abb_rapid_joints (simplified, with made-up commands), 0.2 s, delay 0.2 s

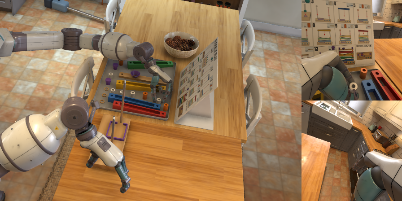R joints 142 66 -73 87 67 -98 43, 776 -553 288, 0 0 -100, 87 -50 0, 119, tips 21 -14 152, 30 130 154, 6 130 155. L joints 108 40 -59 75 81 -57 36, 971 161 23, -3 -57 -82, -100 6 0, 8, tips 22 -37 154, 24 -75 156, 9 -54 92. Torso joints 289. Base. Camera 816 -1384 1345, 6 75 -65, 99 3 12
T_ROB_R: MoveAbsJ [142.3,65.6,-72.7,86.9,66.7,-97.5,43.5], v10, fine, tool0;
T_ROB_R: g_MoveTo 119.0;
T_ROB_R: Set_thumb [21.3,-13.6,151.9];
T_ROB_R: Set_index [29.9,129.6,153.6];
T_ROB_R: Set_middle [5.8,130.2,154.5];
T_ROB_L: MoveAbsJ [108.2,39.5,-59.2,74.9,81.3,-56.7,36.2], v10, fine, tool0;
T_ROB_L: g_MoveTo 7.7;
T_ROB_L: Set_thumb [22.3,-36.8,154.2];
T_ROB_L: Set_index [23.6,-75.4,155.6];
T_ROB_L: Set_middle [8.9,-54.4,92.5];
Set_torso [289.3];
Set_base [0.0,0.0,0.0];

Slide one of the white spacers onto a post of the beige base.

T_ROB_R: MoveAbsJ [142.3,65.5,-72.7,86.8,66.7,-97.5,43.4], v10, fine, tool0;
T_ROB_R: Set_thumb [21.2,-13.5,151.9];
T_ROB_L: MoveAbsJ [108.1,39.5,-59.2,74.9,81.2,-56.5,36.2], v10, fine, tool0;
T_ROB_L: g_MoveTo 0.0;
T_ROB_L: Set_thumb [22.2,-46.1,151.1];
T_ROB_L: Set_index [25.6,-66.3,152.5];
T_ROB_L: Set_middle [8.9,-54.5,87.8];
Set_base [0.0,0.2,0.0];
